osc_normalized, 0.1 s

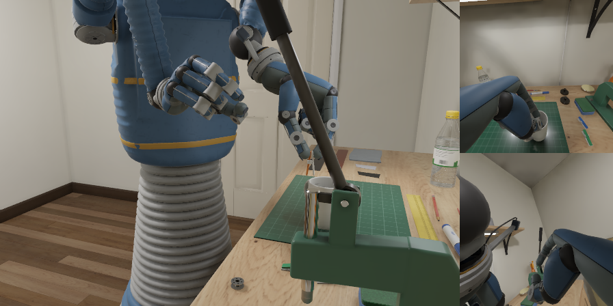R 727 -70 263, 77 52 -37, 63 -52 57, 13, tips 29 47 176, 31 103 179, 11 70 119, -19 65 107. L 763 76 166, 42 -21 -88, -48 -88 -2, 0, tips 27 -62 196, 30 -90 198, 11 -72 101, -19 -69 90. Camera 1374 -383 344, -89 39 -24, 40 91 0

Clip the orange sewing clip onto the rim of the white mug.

[0.000, 0.000, 0.000, 0.000, 0.000, 0.000, 0.83, 0.000, 0.000, 0.000, 0.000, 0.000, 0.000, 0.000, 0.000, 0.000, 0.000, 0.000, 0.000, 0.003, 0.001, -0.004, 0.003, 0.000, -0.013, 1.00, 0.000, 0.000, 0.000, 0.000, 0.000, 0.000, 0.000, 0.000, 0.000, 0.000, 0.000, 0.000]
